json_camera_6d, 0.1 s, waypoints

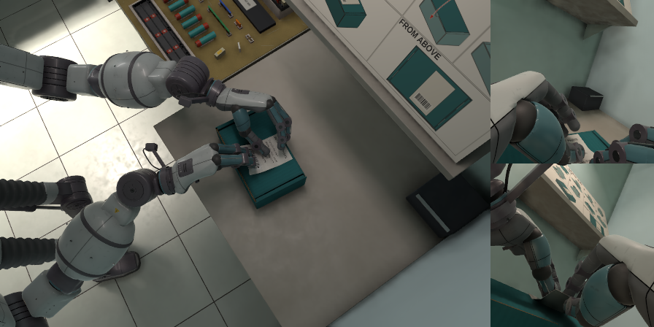R 0 -9 888, 87 -2 49, 45 -33 -83, 0, tips 22 52 151, 31 65 153, 6 69 153. L 63 -44 900, 44 86 26, -89 38 26, 20, tips 22 -38 153, 30 -78 155, 6 -79 155. Base. Camera 934, -6 -33 -94
{"right": {"position": [0.000, -0.009, 0.888], "rotation": [-0.180, -0.942, 0.282, 0.455, -0.334, -0.826], "gripper": 0.000, "thumb": [0.022, 0.052, 0.151], "index": [0.031, 0.065, 0.153], "middle": [0.006, 0.069, 0.153]}, "left": {"position": [0.063, -0.044, 0.900], "rotation": [-0.121, 0.344, -0.931, -0.890, 0.379, 0.255], "gripper": 0.020, "thumb": [0.022, -0.038, 0.153], "index": [0.030, -0.078, 0.155], "middle": [0.006, -0.079, 0.155]}, "base": [0.000, 0.000, 0.000]}

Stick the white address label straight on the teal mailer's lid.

{"right": {"position": [0.001, -0.011, 0.884], "rotation": [-0.180, -0.943, 0.280, 0.463, -0.332, -0.822], "gripper": 0.000, "thumb": [0.022, 0.051, 0.151], "index": [0.029, 0.067, 0.153], "middle": [0.006, 0.070, 0.153]}, "left": {"position": [0.064, -0.041, 0.910], "rotation": [-0.120, 0.345, -0.931, -0.890, 0.379, 0.255], "gripper": 0.020, "thumb": [0.022, -0.038, 0.154], "index": [0.030, -0.078, 0.155], "middle": [0.006, -0.079, 0.155]}, "base": [0.000, 0.000, 0.000]}
